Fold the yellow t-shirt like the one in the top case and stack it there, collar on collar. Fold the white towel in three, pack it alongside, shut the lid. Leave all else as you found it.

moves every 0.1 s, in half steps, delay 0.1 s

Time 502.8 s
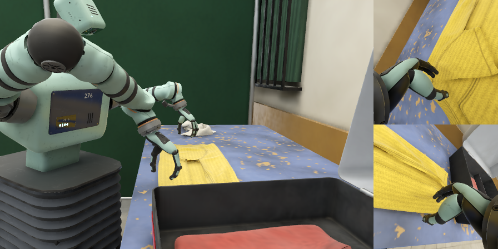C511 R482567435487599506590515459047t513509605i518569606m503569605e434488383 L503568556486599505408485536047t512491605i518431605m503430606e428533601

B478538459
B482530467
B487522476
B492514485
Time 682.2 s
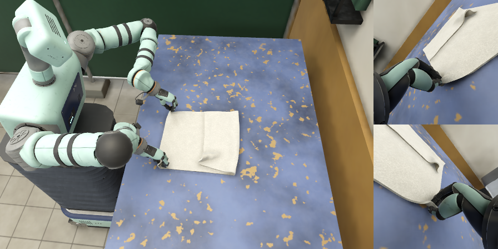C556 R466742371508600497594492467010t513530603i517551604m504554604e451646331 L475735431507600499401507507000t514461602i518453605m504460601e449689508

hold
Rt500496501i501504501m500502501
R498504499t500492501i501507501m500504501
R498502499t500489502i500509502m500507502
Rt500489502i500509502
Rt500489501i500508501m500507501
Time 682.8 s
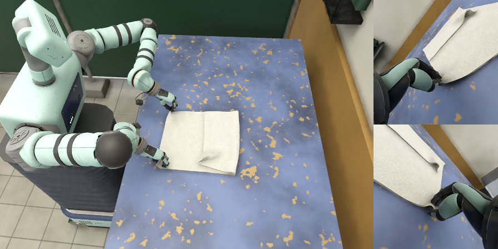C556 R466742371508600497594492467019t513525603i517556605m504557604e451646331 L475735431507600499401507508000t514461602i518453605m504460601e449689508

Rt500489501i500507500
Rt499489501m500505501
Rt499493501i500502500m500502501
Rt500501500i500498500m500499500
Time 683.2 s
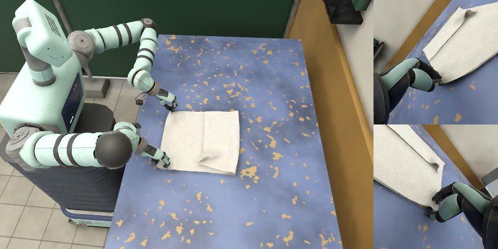C556 R466742371508600498594492467028t513521603i517562605m504562605e451646331 L475735431507600499401507508000t514461602i518453605m504460601e449689508

R498502499t501514497i500489498m500495499
Rt503527490i500481495m500490497
R499502497t504533484i500477492m500487496
Rt503523488m500489497
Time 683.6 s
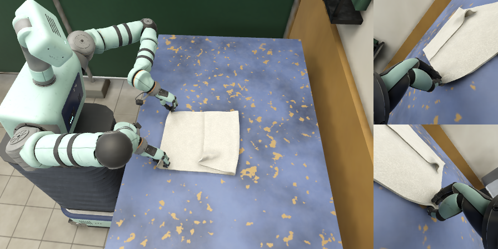C556 R467742371507600497594492467003t514538599i518550603m504555603e451646331 L475735431507600499401507508000t514461602i518453605m504460601e449689508

R496502499t502514494i499488496m500493499
Rt500508498i498492498m500496500
Rt500503500i498495499m500497500
Rt500500501i499497500m500497500
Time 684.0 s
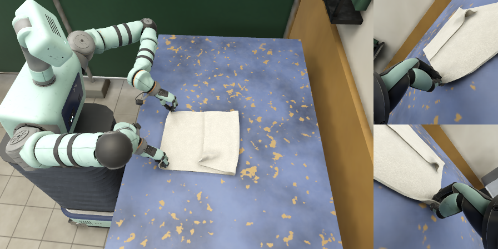C556 R466742371508600497594492467001t514538601i517550604m503553604e451646331 L475735431507600499401507507000t514461602i518453605m504460601e449689508

Rt500498501i500498500
R498504499t500497501i500499500m500498500
Rt499494502i500500501m500499501
Rt499492503i500502501
R498502499i500503501m500501501
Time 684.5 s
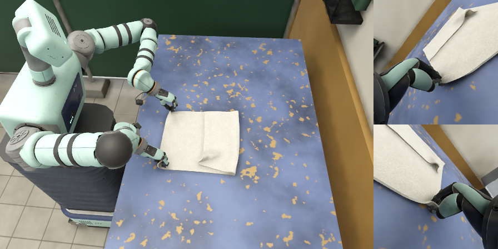C556 R466742371508600497594492467007t513531603i517549604m503553605e451646331 L475735431507600499401507508000t514461602i518453605m504460601e449689508

Rt500498501i500502501
Rt501514495i500492497m500496498
Rt503526487i499484493m500491496
Rt504529484i499481491m501489496
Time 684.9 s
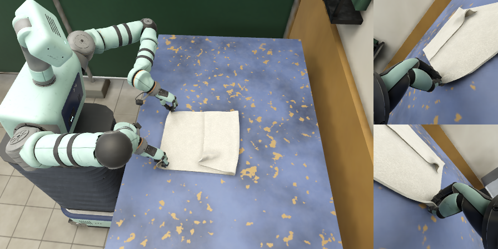C556 R467742371508600497594492467001t512536602i517547604m503552604e451646331 L475735431507600499401507508000t514461602i518453605m504460601e449689508

Rt505527483i499481490m501489496
Rt505527483i500481490
Rt505527483i499481490m500489496
Rt505527483
Ri499480490m500488496
Rt505528482m500488495
R496504499i499480489
Rm501488495
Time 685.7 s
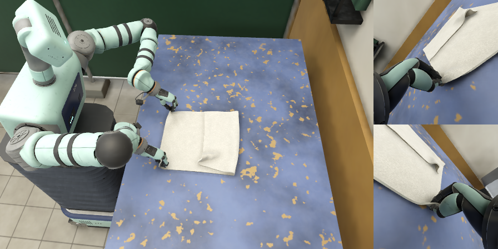C556 R467742371508600497594492467000t512538602i517545604m503550604e451646331 L475735431507600499401507507000t514461602i518453605m504460601e449689508

R496502499i499480489
hold
Rt505528482
Rm500487495
Rt505529482
R498498499 L501492498
R500490500i498480489 L501484498
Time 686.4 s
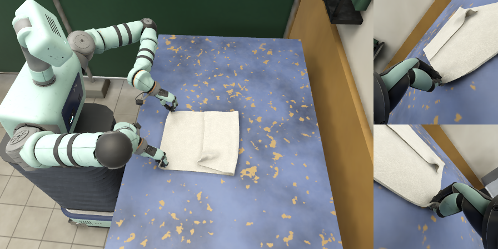C556 R466742371508600497594492467000t513537602i518545604m503550605e451645331 L475735431507600499401507508000t514461602i518453605m504460601e449688508

R503482499t505530481m501487494 L503476499
R503476497i498479489 L505474498
R505474498i498479488m501487493 L507474498501500498500
R507474498500498500500 L510472497
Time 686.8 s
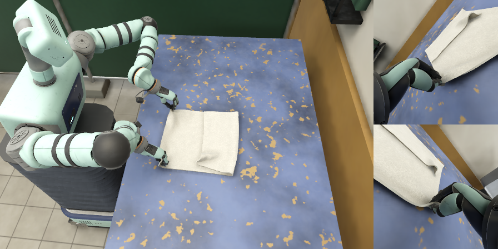C556 R467738370507600498594492467000t513538602i518545604m504550605e449642329 L476731431507600499401507508000t514461602i518453605m504460601e449685508

R509472499i498479488 L514472497
R511470498501500498500 L516474498498502499500
R514470497 L518472498499502497500
R516472498 L520470499
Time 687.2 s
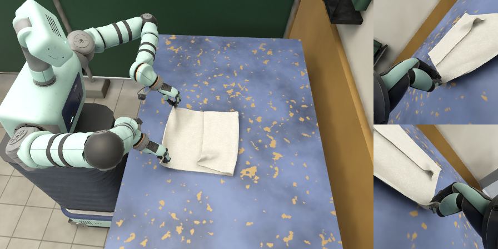C556 R470732370508600498594492468000t514538602i518544604m505549605e446638326 L480725431508600499401508508000t514461602i518453605m504460601e450682508

R520472497498500499500 L522472498
R522472498499498497500 L526474495
R525472497 L529474496499500497500
R527472495 L531476497
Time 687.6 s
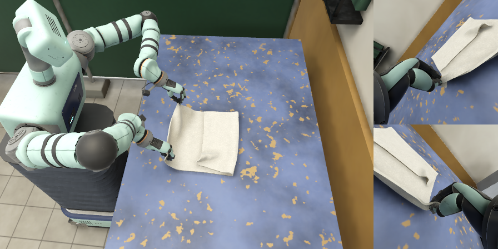C556 R475727370509600497594491468000t514538602i518544604m505549605e443634324 L486720430508600499401508508000t514461602i518453605m504460601e451679507

R529474498 L534476496501502498500
R531476497 L536478496501502498500
R534478496499500497500 L536482496
R534478496 L538482495499500497500
